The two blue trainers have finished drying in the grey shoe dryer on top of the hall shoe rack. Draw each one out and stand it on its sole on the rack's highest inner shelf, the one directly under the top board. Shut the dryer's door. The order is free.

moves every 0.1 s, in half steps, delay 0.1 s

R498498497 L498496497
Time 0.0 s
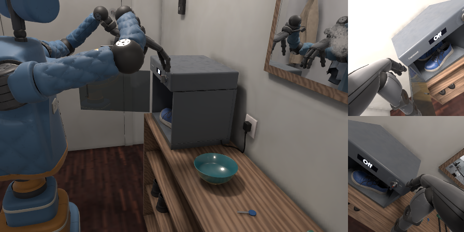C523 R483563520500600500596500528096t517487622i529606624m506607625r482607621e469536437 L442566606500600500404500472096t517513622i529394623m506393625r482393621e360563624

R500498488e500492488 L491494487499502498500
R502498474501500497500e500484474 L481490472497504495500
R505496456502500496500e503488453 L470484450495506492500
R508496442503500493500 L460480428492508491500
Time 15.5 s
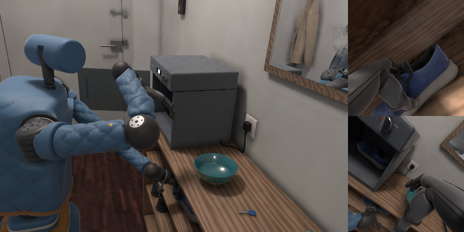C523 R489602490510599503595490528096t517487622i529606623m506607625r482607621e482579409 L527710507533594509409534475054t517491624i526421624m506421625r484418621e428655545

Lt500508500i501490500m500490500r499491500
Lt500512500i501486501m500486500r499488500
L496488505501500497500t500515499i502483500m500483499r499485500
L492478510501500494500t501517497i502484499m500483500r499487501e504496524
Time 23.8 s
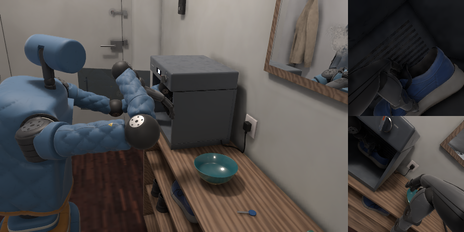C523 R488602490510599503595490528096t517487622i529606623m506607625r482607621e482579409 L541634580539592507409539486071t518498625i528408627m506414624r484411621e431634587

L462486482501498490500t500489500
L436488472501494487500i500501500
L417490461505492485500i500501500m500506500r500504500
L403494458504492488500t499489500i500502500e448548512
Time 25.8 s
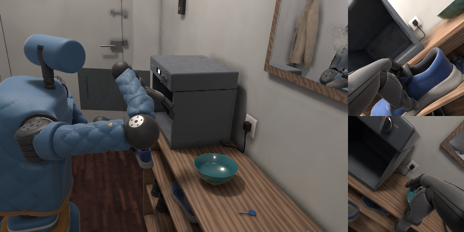C523 R488602490510599503595490528096t517487622i529606623m506607625r482607621e482579409 L469667541539591517414542470063t518495625i527413626m506417624r484414621e387669582

L519584554498498504500t499489500e451484546
L533576562498498501500e470482541
L543566565e485480536
L551560567497500499500
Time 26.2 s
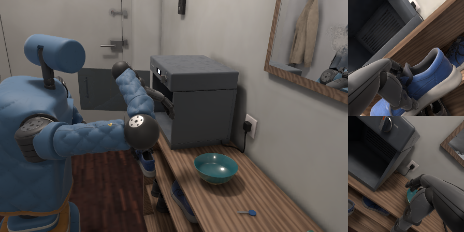C523 R488602490510599503595490528096t517487622i529606623m506607625r482607621e482579409 L474684553537591517414540469062t518494625i527413626m506418624r484414621e380666590

L558552567
L563548566t499489499i500501499
L567542566499498498500
L572540563t499489499i500501499m500506499e543490503
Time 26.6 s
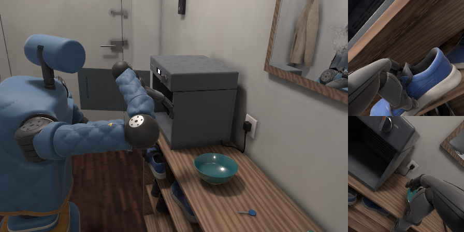C523 R488602490510599503595490528096t517487622i529606623m506607625r482607621e482579409 L488696568537592515414540468061t518494624i527414626m506418624r484414621e381663594

L573538557499500498500t499487499i500503499m500509499r500504500
L566536545498500501500t499486499i500504500m500510499
L555530533t499485499m500510499
L540520521t499484499i500503500m500511499
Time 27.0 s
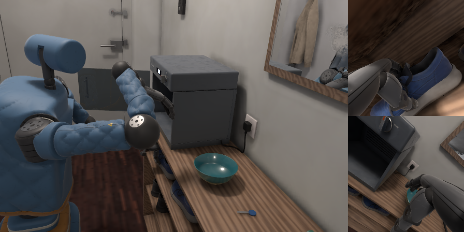C523 R489602490510599503595490528096t517487622i529606623m506607625r482607621e482579409 L503706580536592514414539466058t518493624i527417625m506419625r484415621e390662594

L528510513r500504500
L513504506t499483499i500503500
hold
L500498500500500500500
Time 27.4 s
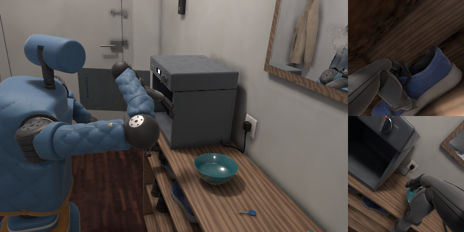C523 R488602490510599503595490528096t517487622i529606623m506607625r482607621e482579409 L508709582536592514414539467055t518492624i527420625m506422625r484416621e395661592

Lr500504499
hold
L499500498t500487499m500506499r500502500
L499498498t500496500m500502500r500500501
L499496498t500501500i500499500m500499500r500499500
Lt500502500i500498500m500498500r500498500
L499494498t500502500i500497500m500498500r500498500
Lt500503500i500497500m500498500r500497500
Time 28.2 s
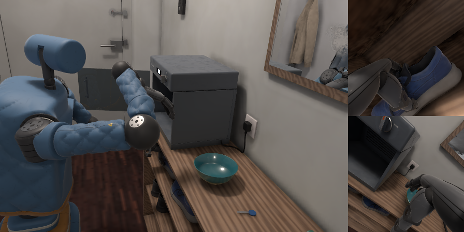C523 R489602490510599503595490528096t517487622i529606623m506607625r482607621e482579409 L508709582536592514414539467058t518494624i527420625m506420625r484415621e395661591

Lt500506500i501493500m500493500r500494500
Lt499511500i501487500m500485500r499490500
L497496499t499514498i502483499m500481499r499488500
L496486501501500497500t499512498i502484499m500481500r499487500
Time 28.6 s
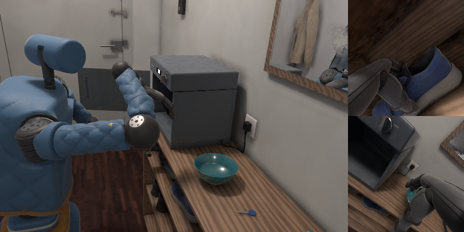C523 R488602490510599503595490528096t517487622i529606623m506607625r482607621e482579409 L508709582536592514414539467084t517506624i528405625m506405625r483404621e395661592

L493474500502502492500i501489498m500488499
L488462500501502487500r499493500
L483458499503502486500e476496514
L465466494505502485500i500499500e462500515
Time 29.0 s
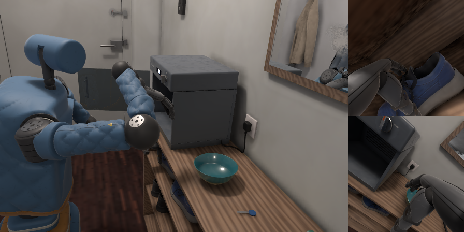C523 R488602490510599503595490528096t517487622i529606623m506607625r482607621e482579409 L506703582543589515417545468096t517513622i529395623m506393624r482394621e392661593

L446474487503502486500
L426484482502500492500
L413488476
L406490471
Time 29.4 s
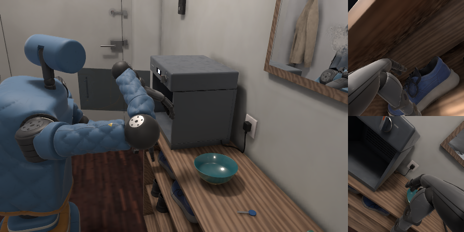C523 R488602490510599503595490528096t517487622i529606623m506607625r482607621e482579409 L491698579550585516420552470096t517513622i529394623m506393624r482393621e376662597

L406488471501498504500e438490515
L408484472500498507500e446482516
L409482471499498510500e448482515
L413482473498498511500e454482514
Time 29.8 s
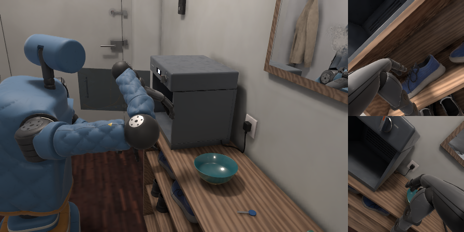C523 R488602490510599503595490528096t517487622i529606623m506607625r482607621e482579409 L473695573547587516419550469096t517513622i529394623m506393624r482393621e365660599

L421484475498498511500e461482514
L440486482498500508500
L458490487500500507500
L478494493
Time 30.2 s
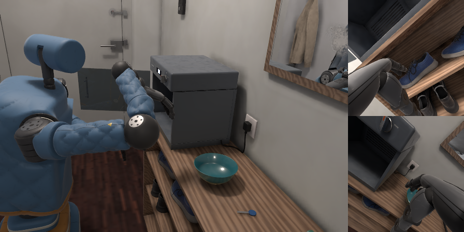C523 R488602490510599503595490528096t517487622i529606623m506607625r482607621e482579409 L457692569541590515416544468096t517513622i529394623m506393624r482393621e355656602

hold
hold
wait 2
R496494498 L499494498
R496484498e497492499 L499486498e489502483
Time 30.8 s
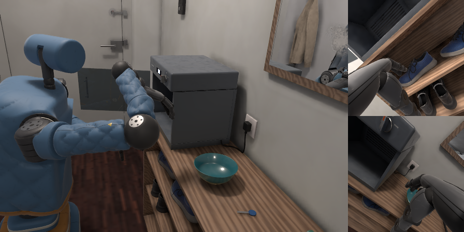C523 R488602490510599503595490528096t517487622i529606623m506607625r482607621e482579409 L456692568540591516416543467096t517513622i529394623m506393624r482393621e354655602

R496472498e492478498 L500474500e477498469
R494462499501500497500e488468496 L497464499e478488467
R496456498e485460495 L497456499e481482467
R499448498e485456495 L499446498e484480468
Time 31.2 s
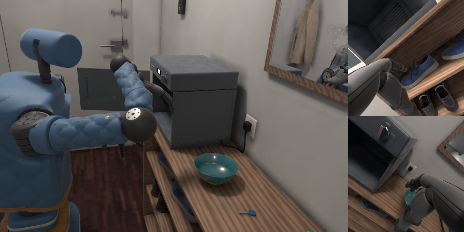C523 R488594490511599503595489528096t517487622i529606623m506607625r482607621e479572409 L456684568540590516416543467096t517513622i529394623m506393624r482393621e349653596

R499446498e485456495 L499446498e486478471
R497454499e486458497 L497452499e489474476
R497458499e488462496 L497458499e491472479
R499458498e488462496 L499458498e493472478
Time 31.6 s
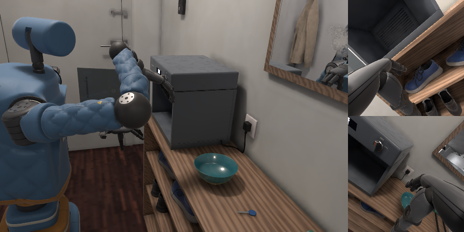C523 R488585490511599503595489528096t517487622i529606623m506607625r482607621e476564408 L455674568540590516416543467096t517513622i529394623m506393624r482393621e347649591

R499456498e488460496 L500456500e493472478
R499456498e488460496 L500456500e494470480
R497456499e488460496 L499458498e494470480
R497458499e488460496 L499456498e494470480
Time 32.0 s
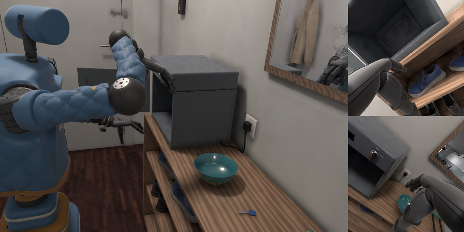C523 R488574490511599503595489528096t517487622i529606623m506607625r482607621e473552407 L456664568540590516416543467096t517513622i529394623m506393624r482393621e344640585

R499458498e489460498 L497458499e494470480
R499456498e489460498 L497456499e494470480
R499458498e489462498 L499458498e496470479
R499458498e489460498 L499458498e497470478
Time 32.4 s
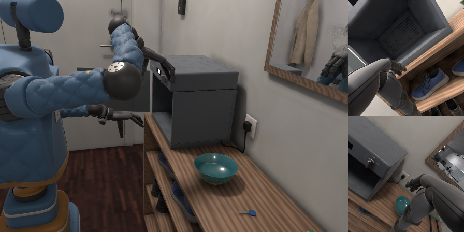C523 R488566490511599503595489528096t517487622i529606623m506607625r482607621e471545407 L456656568540590516416543467096t517513622i529394623m506393624r482393621e343635582

R499458498e490460499 L499458498e496470476
R500458500e492460498 L499458498e495470474
R500464500501500502500e492462498 L497462499e495470470
R499472498e493468497 L498472501e494472468
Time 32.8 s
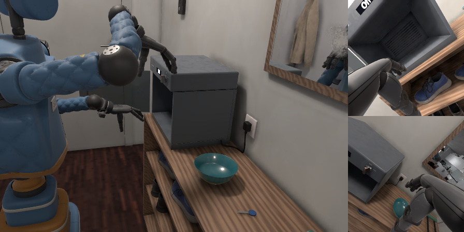C523 R488557490511599503595489528096t517487622i529606623m506607625r482607621e469536406 L456647568540590516416543467096t517513622i529394623m506393624r482393621e342628577

R499482498e497480499 L499484498e496486469
L499492498e499502477
Le502506489
hold
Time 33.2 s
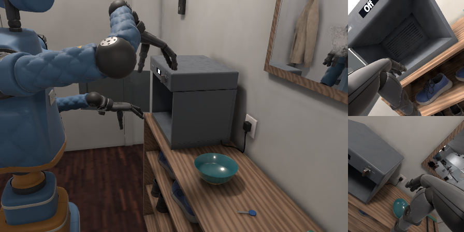C523 R488555490510599503595490528096t517487622i529606623m506607625r482607621e468531406 L456645568539591516415542467096t517513622i529394623m506393624r482393621e340625570

R497494499
hold
L497492502
L496478508498502501500
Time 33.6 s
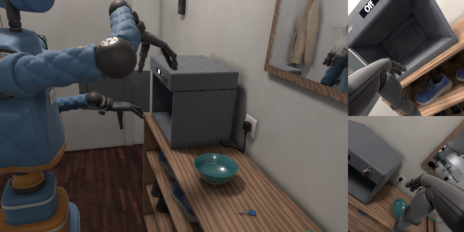C523 R489555490510599503595490528096t517487622i529606623m506607625r482607621e468531406 L456644568540590516416543467096t517513622i529394623m506393624r482393621e340625570

L492460517498504504500
L487436528497506507500
L484418534497508507500
L482410538497508507500
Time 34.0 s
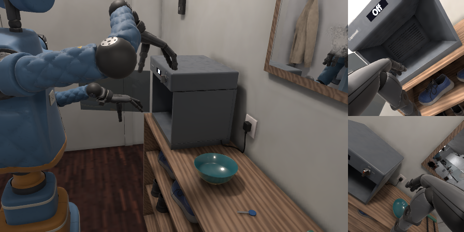C523 R489555490510599503595490528096t517487622i529606623m506607625r482607621e468531406 L454634573537592513413539470096t517513622i529394623m506393624r482393621e341622577

L480406539498508508500
L479404540498510508500
L477406541496510508500e514436579
L474406541497510507500
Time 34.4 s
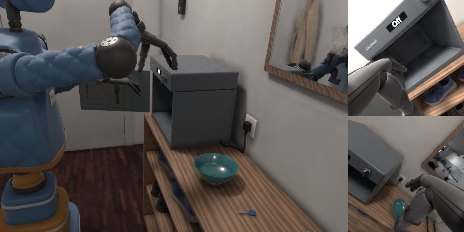C523 R489555490510599503595490528096t517487622i529606623m506607625r482607621e468531406 L449614582532594508409533475096t517513622i529394623m506393624r482393621e345612594

L473406539497510507500
L471408540497510507500
L470412546498510508500
L467418552498508508500
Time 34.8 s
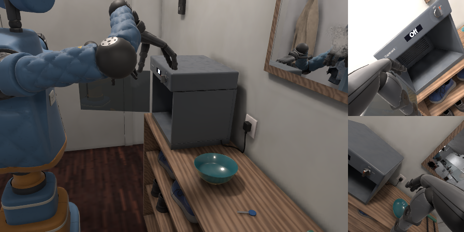C523 R489555490510599503595490528096t517487622i529606623m506607625r482607621e468531406 L443594592528596505406528482096t517513622i529394623m506393624r482393621e345597608

L466426561497508507500
L462438570497508507500
L460452577497508509500e494480509
L458470582497508509500
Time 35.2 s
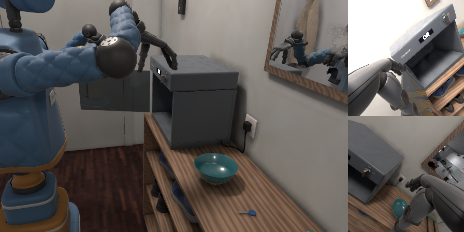C523 R488555490510599503595490528096t517487622i529606623m506607625r482607621e468531406 L435579606522598501403522487096t517513622i529394623m506393624r482393621e342586614

L457492583498508508500
L455522573497508507500
L454546554498508504500
L458566527498508504500
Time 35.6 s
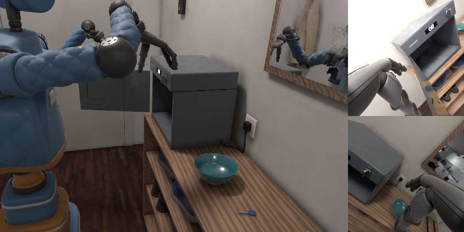C523 R488555490510599503595490528096t517487622i529606623m506607625r482607621e468531406 L426581624517599497402517493096t517513622i529394623m506393624r482393621e340588613

L464570504499508503500
L473554492499506503500
L482532488498504501500
L492514491
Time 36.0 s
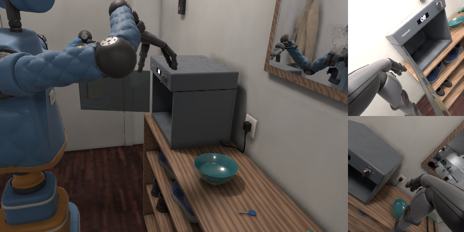C523 R488555490510599503595490528096t517487622i529606623m506607625r482607621e468531406 L419594625515599494401515499096t517513622i529394623m506393624r482393621e335598605

hold
hold
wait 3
L499494496
R498498497
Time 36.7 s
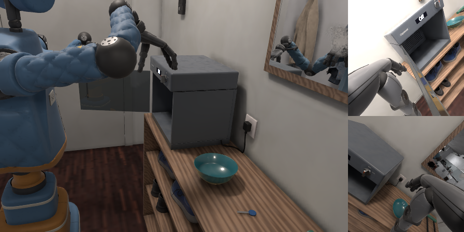C523 R488555490510599503595490528096t517487622i529606623m506607625r482607621e468531406 L418596625515599494401515499096t517513622i529394623m506393624r482393621e335600603

hold
hold
L495498484499504498500
L489500472499508496500
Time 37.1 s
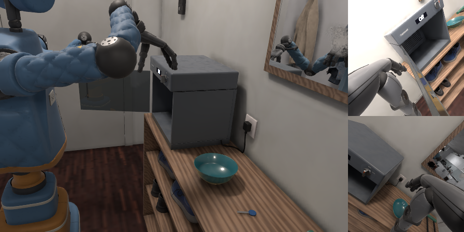C523 R488555490510599503595490528096t517487622i529606623m506607625r482607621e468531406 L418595624515599494401515499096t517513622i529394623m506393624r482393621e335600604

L487502463499510496500
L492502455498510494500
L496506436498512489500
L502508420499514484500
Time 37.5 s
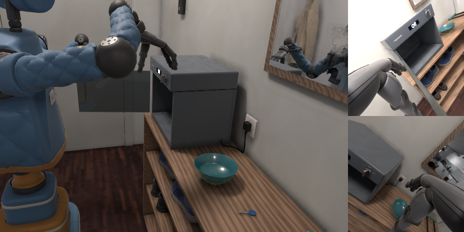C523 R488555490510599503595490528096t517487622i529606623m506607625r482607621e468531406 L417596615519598492402520506096t517513622i529394623m506393624r482393621e333603600

L514510409500516481500
L526512404498516479500
L536514405498516479500
R500498500 L543512409498514479500e520538451
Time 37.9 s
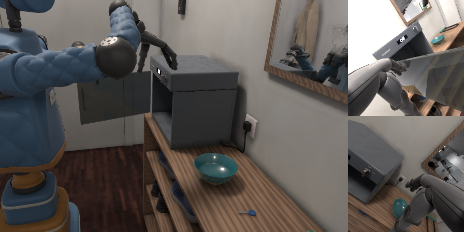C523 R488555490510599503595490528096t517487622i529606623m506607625r482607621e468531406 L423600593534593488408536519096t517513622i529394623m506393624r482393621e333615586

R500498512 L550510412497514481500e529536452
R504500528500498500500 L551510414495512482500e529532457
R509502549500496500500 L552508415496512483500e531530460
R512502566502496499500 L555506416496510483500e539528460
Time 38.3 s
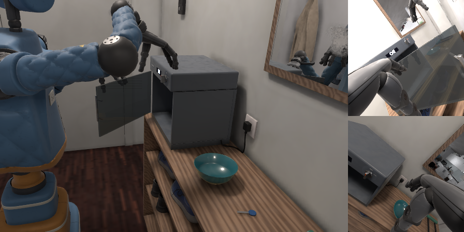C523 R490555495510599503595490529096t517487622i529606623m506607625r482607621e468531409 L433602576544588482415547525096t517513622i529394623m506393624r482393621e337620578

R516502578501496497500 L555504416496508486500e542524458
R517506584501494497500 L555504416497508488500e546522458
R516510586503494498500 L559502418497508488500e551520457
R514516579502496499500 L562502419498506489500e555518457
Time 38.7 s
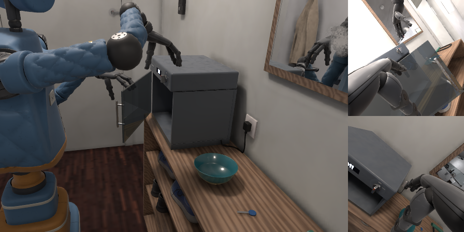C523 R494557513510599504594489533096t517487622i529606623m506607625r482607621e469530424 L447603557551583477423556530096t517513622i529394623m506393624r482393622e346626569

R512522562502496499500 L565500421498506489500
R507526543 L569498426499506491500e557504484
R505528526501498502500 L573498428498504494500e558496508
R503526515 L574502434498504494500e562492510
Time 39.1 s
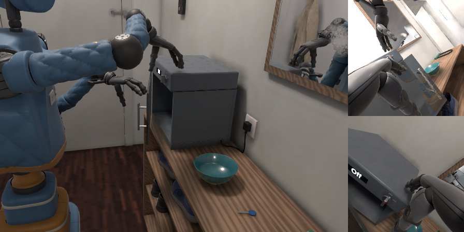C523 R496562526510599504593489535096t517487622i529606623m506607625r482607621e469533437 L462604540555579473428562532096t517513622i529394623m506393624r482393622e358629562

R500520507 L568502443499504496500e558490512
R498516501 L557502453e552490506
R496516498 L542502465499500498500e539490508
R498518497 L529502479499500498500e527490516
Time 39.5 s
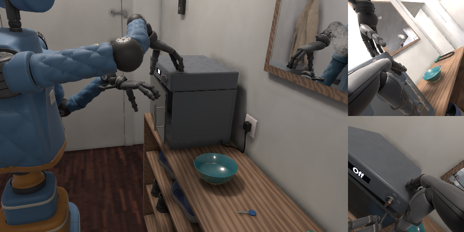C523 R497566527511599505593488535096t517487622i529606623m506608624r482607621e469535438 L476604528557577472430563534096t517513622i529394623m506393624r482393622e371627563

L523502495
R502516499m500497502 L519500504
L519500507
Rm500496502 L522500507r500499499
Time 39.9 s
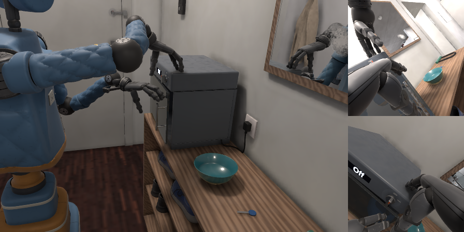C523 R496566528513599506593486535096t517487622i529606623m506610623r482607621e469536438 L481604526558576471431565534096t517513622i529394623m506393624r482396622e376625566

R501514497m500494502 L523502509r500497498
L525504510r500495498
Rm500491503 L524504511r499493498
Rm500489503 L522506512501498504500
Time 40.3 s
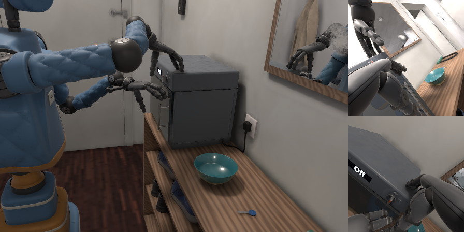C523 R497567528513599506593486535096t517487622i529607623m506614623r482607621e469536438 L485604527559576471433565534096t517513622i529394623m506393624r483399622e379624566

Rm500487503 L518506510r499491498
Ri500498501m500485504 Lr499490498
Rm500484504 Lr499489498
Rm500482504 Lr499489498
Rm500481503 Lr499487497
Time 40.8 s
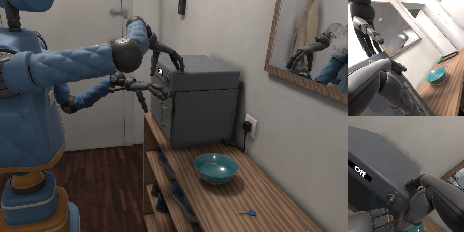C523 R497567528513599506593486535096t517487622i529607623m506614624r482607621e469536438 L486604527559576471432565534096t517513622i529394623m506393624r482397622e380624567

R495518496m500480503 L508502504r499487497
R494522494m500480503 L511502505r499487496
R494524494m500479503 L513500506r499486496
R494524494m500478503 L519500507r499486495
R494524494m500477503 L522500507
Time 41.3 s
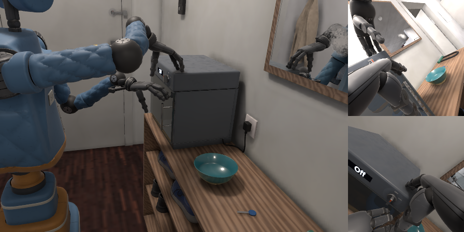C523 R497567528514599506592485535096t517487622i529606623m506613623r482607621e469536438 L487604528558576471432565534096t517513622i529394623m506393624r482396622e381623567

Rm500476503 L522504507r498483494
Rm500475503 L520506508r498481493
Rm500474502 L518506510r498479493
Ri500498501m500473502 Lr498478492
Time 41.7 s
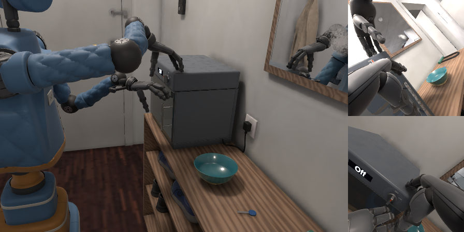C523 R497567528515599506592484535096t517487622i529606624m506610623r482607621e469536438 L488604528559575471433566534096t517513622i529394623m506393624r483400623e381623567

Lr498477491
Rm500474502 L515506509r498475491
L501506504r497474490
R497522495i500501500m500474503 L479504497
R491512494 L451498487r498477490
